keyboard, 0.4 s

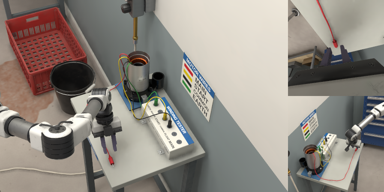R -100 1492 1081, 14 89 -43, 95 0 33, 28. Camera 1547, 2 74 67, 100 -2 0

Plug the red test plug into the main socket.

> d4 f32 s15 k1 q1
